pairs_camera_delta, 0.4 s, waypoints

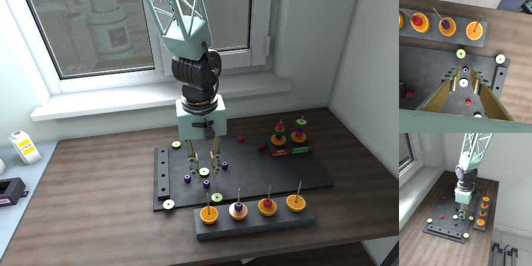R 18 119 790, 7 79 61, -99 13 -5, 35. Base. Camera 659, -7 -79 -61

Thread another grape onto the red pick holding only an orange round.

position x=+3 y=+30 z=+24 rotation rx=+0.1 ry=-0.1 rz=+0.1
